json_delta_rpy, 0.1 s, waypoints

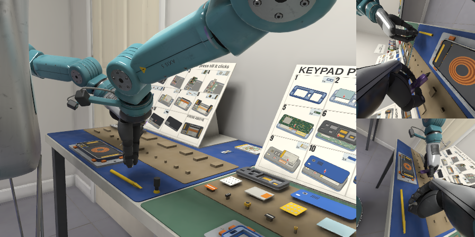R 319 -70 46, 0 0 -100, 58 82 0, 1, tips 16 39 124, 25 55 125, 6 55 125. L 430 94 53, 56 5 -83, -9 100 0, 8, tips 18 -31 107, 19 -62 108, 6 -45 63. Base. Camera 33 -585 252, 62 77 -19, 78 -62 4

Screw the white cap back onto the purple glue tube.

{"right": {"position": {"x": 3.3, "y": 0.0, "z": 25.9}, "grip": 0.00, "thumb": {"thumb_x": -0.1, "thumb_y": 5.6, "thumb_z": -1.8}, "index": {"index_x": -1.0, "index_y": -2.8, "index_z": -1.0}, "middle": {"middle_x": -0.1, "middle_y": -3.6, "middle_z": -2.3}}, "left": {"position": {"x": -0.2, "y": -2.8, "z": 23.6}, "rotation": {"roll": -0.1, "pitch": 0.0, "yaw": -0.2}, "grip": 0.00, "thumb": {"thumb_x": 0.2, "thumb_y": -4.1, "thumb_z": -2.1}, "index": {"index_x": 0.7, "index_y": 8.0, "index_z": -4.0}, "middle": {"middle_x": 0.0, "middle_y": 0.0, "middle_z": -0.1}}, "base": {"forward": 0.1, "left": 0.4, "turn_left": 0.0}}
